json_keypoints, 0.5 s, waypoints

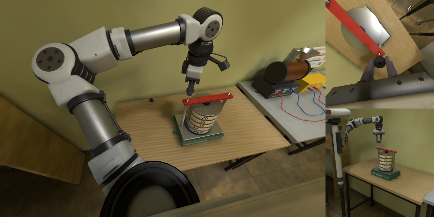R 584 -202 356, 0 0 -100, -87 49 -1, 30. Base. Camera 246 -16 675, 63 -13 -77, -20 -98 0
{"arm": {"points": [583.4, -201.7, 476.1, 605.8, -214.4, 356.2, 562.1, -189.6, 356.0]}, "base": [0.0, 0.0, 0.000]}

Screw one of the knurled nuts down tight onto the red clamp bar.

{"arm": {"points": [575.2, -213.2, 454.3, 584.8, -218.6, 334.4, 566.8, -209.6, 334.3]}, "base": [0.4, 0.1, 0.000]}
